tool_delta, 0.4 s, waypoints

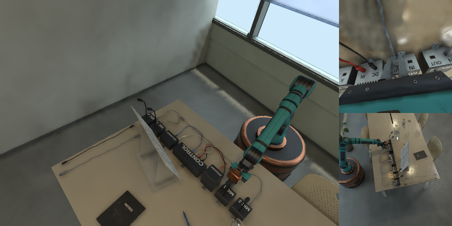R 436 1139 576, -38 86 -33, 65 0 -76, 15. Base. Camera 1929, 5 71 71, 100 -7 0

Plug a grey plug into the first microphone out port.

R488499506500500500485 B500500500
